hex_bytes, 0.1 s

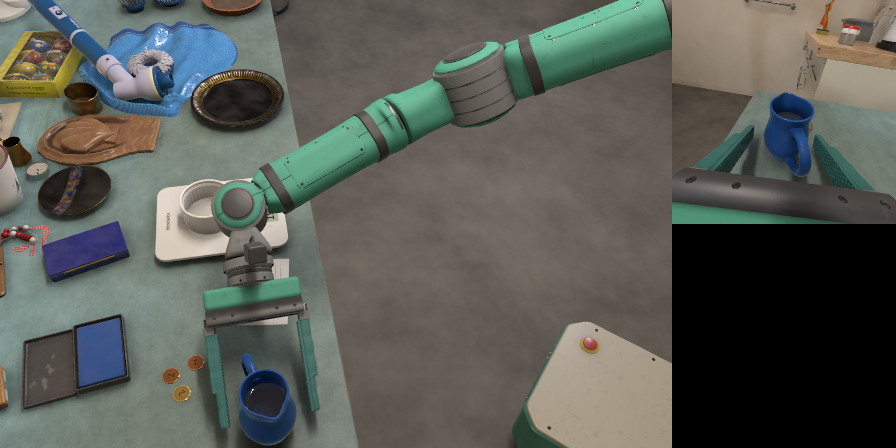R -82 751 339, 18 47 -86, -98 0 -20, 106. Camera 1547, 0 75 66, 100 -1 0

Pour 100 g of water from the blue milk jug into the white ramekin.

80A7F78308048007FE2C8
